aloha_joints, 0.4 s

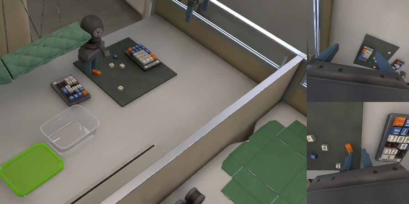R joints 48 38 -66 122 -121 103 68, 584 -81 48, -1 0 -100, 11 -99 0, 25. L joints 85 47 -79 98 88 -98 50, 821 259 285, 0 0 -100, 0 -100 0, 110. Torso joints 661. Camera 1389 -927 1088, -35 60 -72, 78 61 13
[1.491, 0.822, -1.385, 1.705, 1.528, -1.702, 0.875, 1.00, 0.831, 0.656, -1.153, 2.137, -2.104, 1.797, 1.184, 0.22, 0.661]

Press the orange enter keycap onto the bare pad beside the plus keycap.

[1.492, 0.823, -1.384, 1.708, 1.528, -1.702, 0.878, 1.00, 0.847, 0.611, -1.182, 2.106, -2.120, 1.785, 1.115, 0.22, 0.661]
